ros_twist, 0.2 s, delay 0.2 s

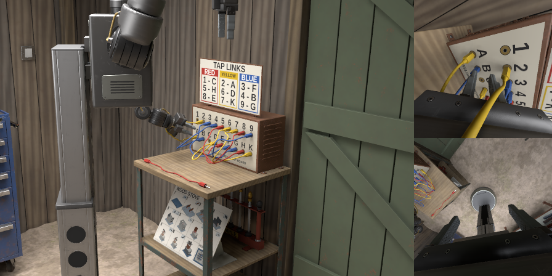R 379 -77 1443, 0 0 -100, 0 -100 0, 110. L 400 690 937, 84 34 -42, 51 -25 82, 26. Base. Camera 13 -1576 1510, 20 95 -26, 98 -20 2

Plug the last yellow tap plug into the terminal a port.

right_twist: {linear: {x: 0.000, y: 0.000, z: 0.000}, angular: {x: 0.00, y: 0.00, z: 0.00}}
right_gripper: {position: 0.110}
left_twist: {linear: {x: 0.032, y: -0.006, z: -0.016}, angular: {x: -0.02, y: 0.28, z: 0.07}}
left_gripper: {position: 0.007}
cmd_vel: {linear: {x: 0.000, y: 0.000}, angular: {z: 0.00}}
